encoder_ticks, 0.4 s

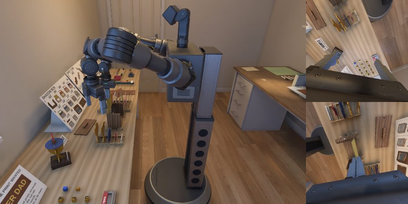R joints 107 1 -112 89 -68 17 -95, 521 -23 225, 0 1 -100, 100 6 0, 1. L joints 130 41 -124 112 -74 25 -153, 485 321 339, 0 0 -100, -77 63 0, 110. Torso joints 755. Base. Camera 187 1109 793, 2 -88 -47, -100 -3 1
3266,2060,772,3066,1276,2241,969,1,3528,2511,642,3322,1203,2334,302,110,755,0,0,2048

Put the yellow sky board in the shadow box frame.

3216,2052,748,3051,1299,2198,964,0,3527,2511,642,3320,1203,2335,301,110,755,0,0,2048
